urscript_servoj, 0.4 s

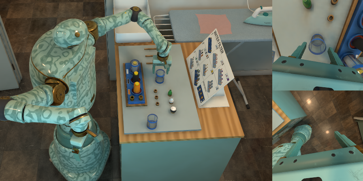R joints 27 128 -10 112 163 -109 46, 306 -456 1232, 0 0 -100, 0 -100 0, 110. L joints 97 55 -100 99 118 -97 -2, 482 307 975, -1 0 -100, -97 -25 1, 74. Torso joints 356. Base. Camera 673 -1069 2427, -15 62 -77, 96 27 3
servoj([0.4676, 2.2421, -0.1671, 1.9519, 2.8497, -1.8967, 0.8060]) # right
rq_move(0) # right
servoj([1.6882, 0.9667, -1.7497, 1.7320, 2.0674, -1.6914, -0.0348]) # left
rq_move(85) # left
set_torso([0.356])
set_base([0.000, 0.000, 0.0000])

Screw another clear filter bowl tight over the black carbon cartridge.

servoj([1.6561, 0.9642, -1.7497, 1.7256, 2.0316, -1.6589, -0.0478]) # left
set_base([0.000, 0.000, -0.0001])
